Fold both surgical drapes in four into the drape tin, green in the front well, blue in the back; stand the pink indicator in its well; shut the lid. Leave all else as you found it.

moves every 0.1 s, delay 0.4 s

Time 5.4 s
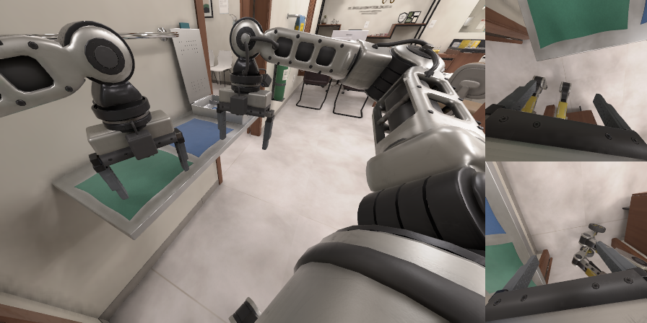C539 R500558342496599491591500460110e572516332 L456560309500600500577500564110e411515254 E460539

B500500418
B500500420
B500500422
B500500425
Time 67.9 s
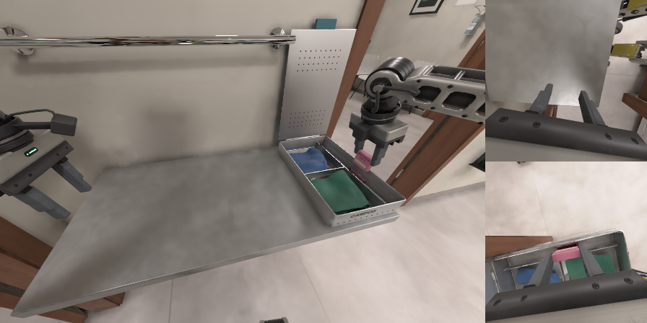C539 R588572342529595506521500402049e614521280 L418564300512599501509500400050e371530243 E494539

R500508500
R500508500
R500507500
R500505500
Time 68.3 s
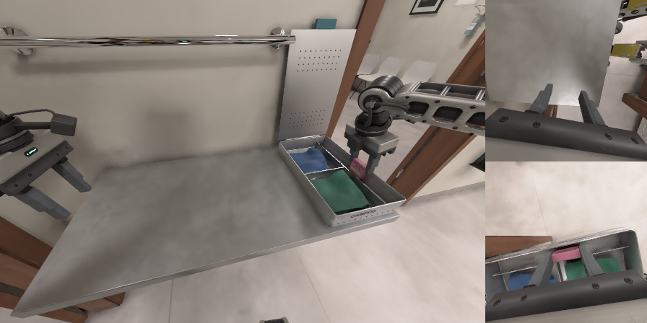C539 R588579342529595506521500402049e614523280 L418564300512599501509500400050e371530243 E494539

R500503500
hold
hold
hold
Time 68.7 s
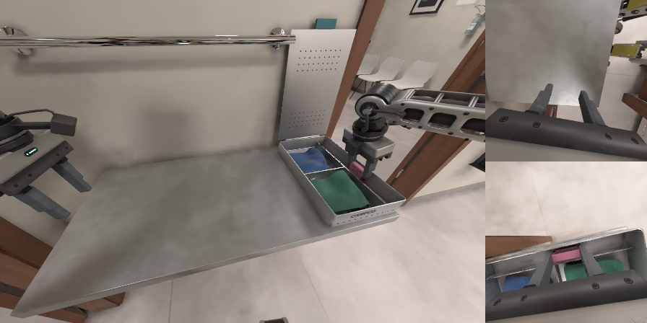C539 R588583342529595506521500402049e614524280 L418564300512599501509500400050e371530243 E494539

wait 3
R500500500500499500512
hold
R500499500
hold
R499496499500500500505
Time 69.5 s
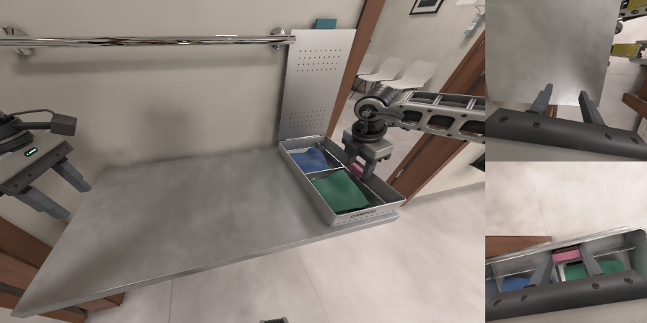C539 R588583342529595506521500402049e614524280 L418564300512599501509500400050e371530243 E494539

R497489499
R495480499
R493473499
R492468500502497499500
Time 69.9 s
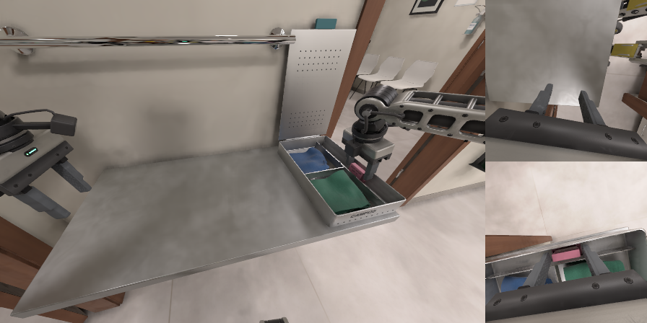C539 R588583342529595506522500402066e614524280 L418564300512599501509500400050e371530243 E494539

R491464503507490496500
R491460507511483493504
R491457511514479491500
R490456512516476490500e503487491
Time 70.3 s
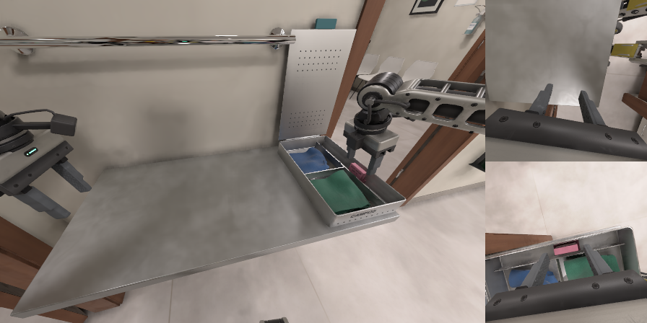C539 R586573342529595507522500402066e614521280 L418564300512599501509500400050e371530243 E494539

R489456512516475490500
R489455512516475490505
R489455512516476489500
R488455512516476489500
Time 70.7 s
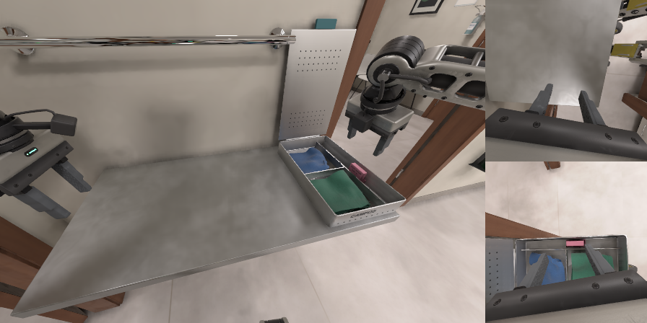C539 R582555345534588532548513413070e615516277 L418564300512599501509500400050e371530243 E494539

R486455511516475490500
R486454511517475490505
R486454510517475490500
R486454510516475490500
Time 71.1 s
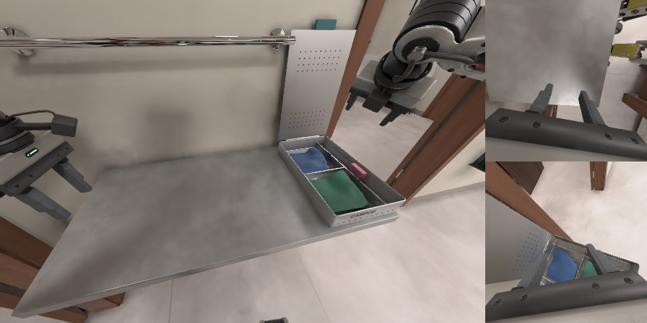C539 R577536350529571564578520441075e617514273 L418565300512599501509500400050e371530243 E494539

R485454509516475490500
R485457511516476490505e504500491
R485461515515477490500
R485467524512482492500
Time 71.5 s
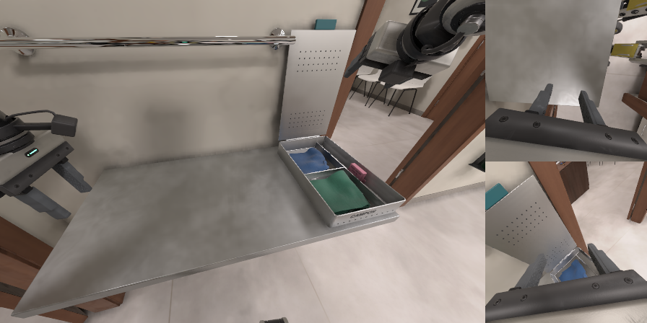C539 R571516355510549586597517480080e620515267 L418565300512599501509500400050e371530243 E494539

R486476535
R489484539
R491490534500500500500
R495494524
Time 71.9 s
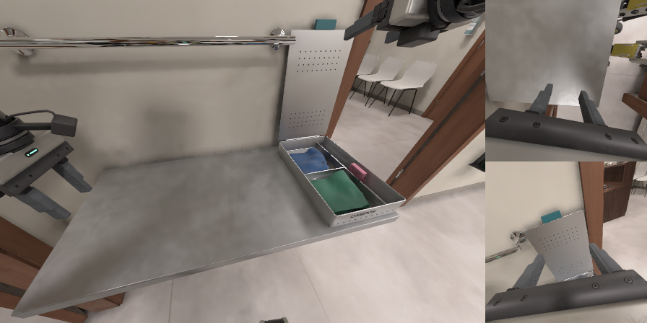C539 R564498361483529594599502517085e620514267 L418565300511599501509500400050e371530243 E494539

R498498514
R499499506
hold
hold
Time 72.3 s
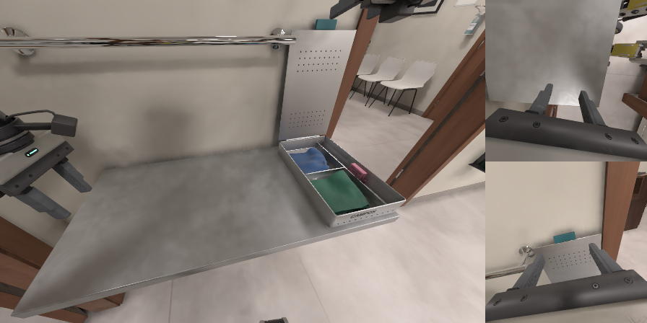C539 R560491376480527594598500521085e613509277 L418565300511599501509500400050e371530243 E494539

hold
R499502505
R497504512500500500495
R494507521e490496510
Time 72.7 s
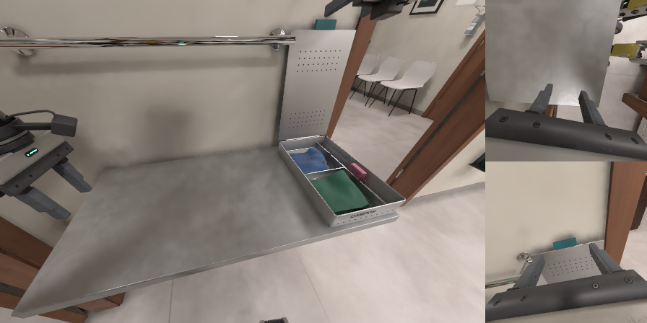C539 R560491379480527594598500521085e612509278 L418565300511599501509500400050e371530243 E494539

R493508527
R494507524
R496506518
R498503512
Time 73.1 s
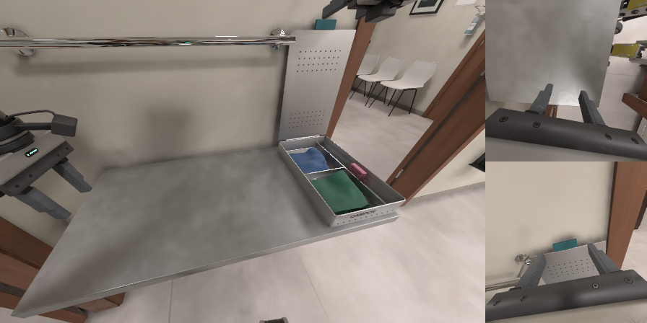C539 R558492384480527594598500521080e610508280 L418564300511599501509500400050e371530243 E494539

R498502508
R498501504
R500501502500500500476
R500501501
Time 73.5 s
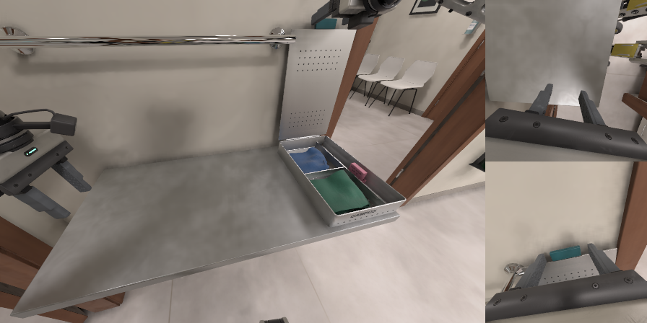C539 R556494392480527594598500521080e605507285 L418564300511599501509500400050e371530243 E494539

hold
R501500501
R501500502
hold
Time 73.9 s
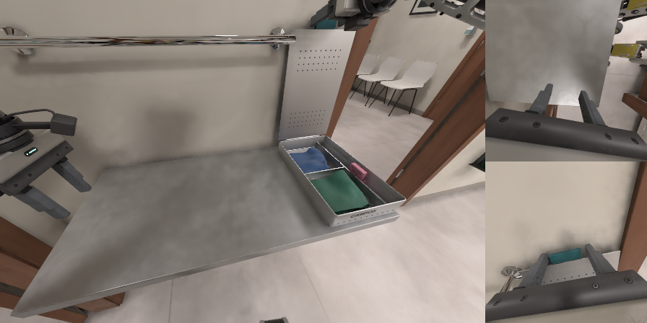C539 R556495393480527594598500521059e604507286 L418564300512599501509500400050e371530243 E494539

R501500499
R502500491495500499500
R505500480489500498500
R508502465481500496500
R511504453474501494500
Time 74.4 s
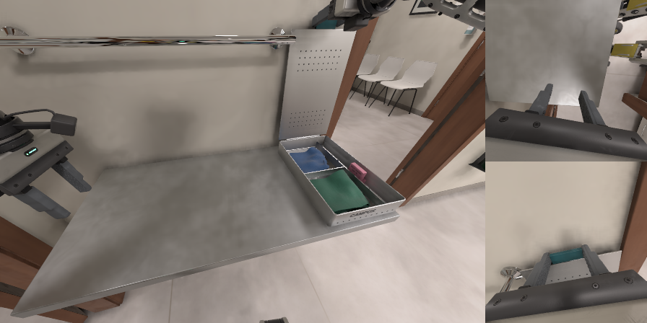C539 R556495393480527594598500521060e604507286 L418564300512599501509500400050e371530243 E494539

R512507446471501493507
R512511444471500494500
R512515444472500494500e502487488
R512519445473500494500
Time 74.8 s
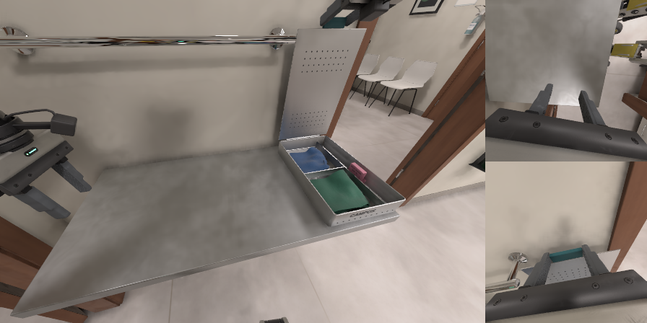C539 R559495379482552584598500521060e605503283 L418564300512599501509500400050e371530244 E494539

R511523447475501494500
R510527449476501494500
R510531451477500495500
R509534453478500495500
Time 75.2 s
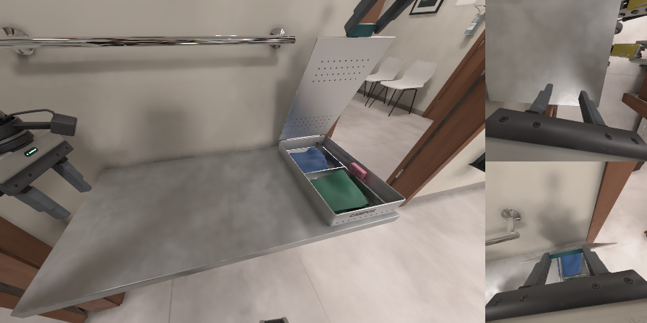C539 R564501355487582556598500522060e607498278 L418564300512599501509500400050e371530243 E494539

R509538457480500495500
R508540460481500496500e513514490
R507543464483500496500e513515490
R507545467485500496500e513518490
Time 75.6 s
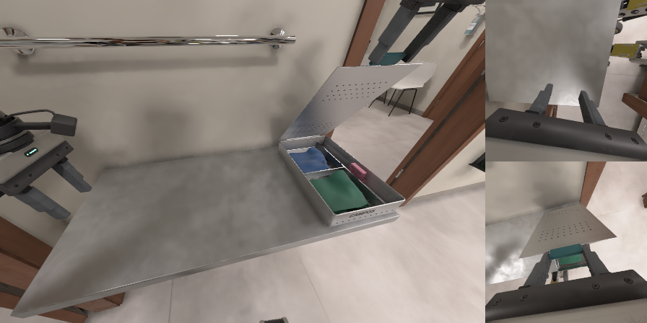C539 R569514333494597526598500521060e611501274 L418564300512599501509500400050e371530243 E494539

R506547471486500497500
R505548475487500497500
R504549478489500498500
R504551481491500498500
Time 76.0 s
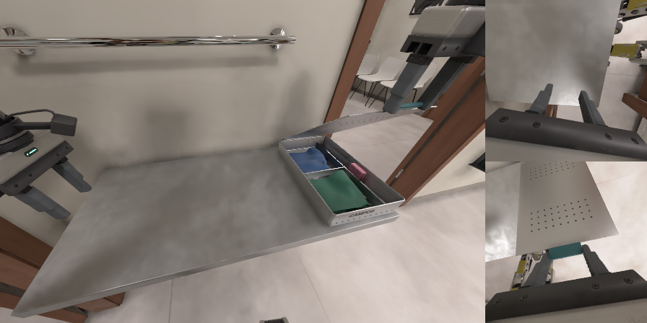C539 R573531317500600500598500521060e617508270 L418564300512599501509500400050e371530243 E494539

R503552485493500499500
R502551489494500499500
R501543493496500499500
R500534496497500500500e502504497
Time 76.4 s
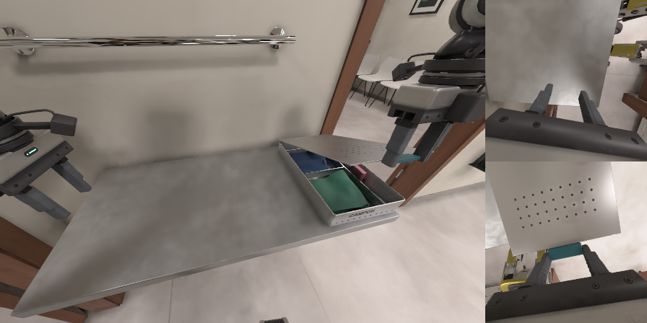C539 R575552306504599483598500521060e621517266 L418564300512599501509500400050e371530243 E494539

R500524498e501501498
R500516499e500503500
R500511499
R500507500499500500500
